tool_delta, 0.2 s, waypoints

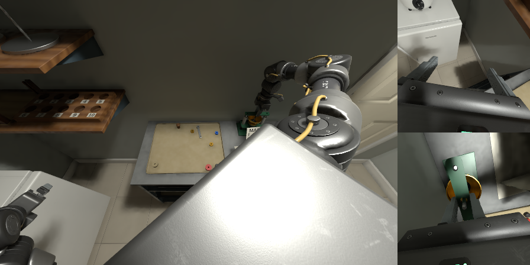R 385 626 617, 0 100 -1, -1 -1 -100, 28. L -547 473 67, -61 69 38, 54 0 84, 110. Base. Head -41 54. Camera 810, 0 81 59, 100 0 0

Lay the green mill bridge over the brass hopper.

R500500508501500500488 L500500500500500499500 B500500500 E502500
